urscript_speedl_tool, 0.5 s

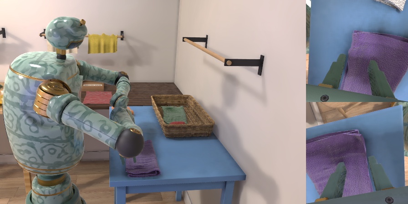R -80 661 1117, 16 99 3, -98 16 -14, 40. L -107 662 1312, 17 99 2, 97 -17 14, 40. Base. Camera 715, 1 33 94, 100 -4 0

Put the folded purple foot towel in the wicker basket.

speedl(in_tool([-0.002, 0.005, 0.062, 0.00, 0.00, 0.00]), a=5) # right
rq_move(163) # right
speedl(in_tool([-0.005, 0.001, 0.062, 0.00, 0.00, 0.00]), a=5) # left
rq_move(163) # left
set_base([0.000, 0.000, 0.000])
